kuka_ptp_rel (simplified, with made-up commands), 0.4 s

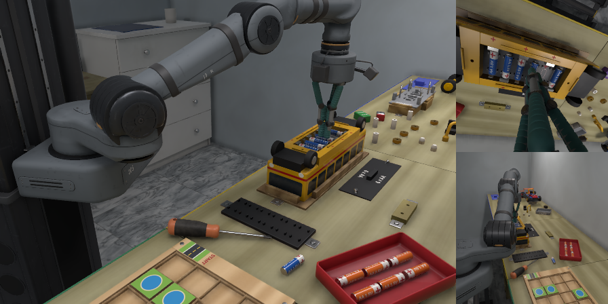R joints 30 -74 59 33 -34 107 159, 557 262 105, 0 0 -100, -51 86 0, 2. Torso joints 659. Base. Camera 467 -644 461, -16 89 -42, 98 17 0

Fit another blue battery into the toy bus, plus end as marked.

PTP_REL {A1 -0.78, A2 1.25, A3 -3.59, A4 1.57, A5 -1.34, A6 2.65, A7 -2.28}
GRIP(0.2)
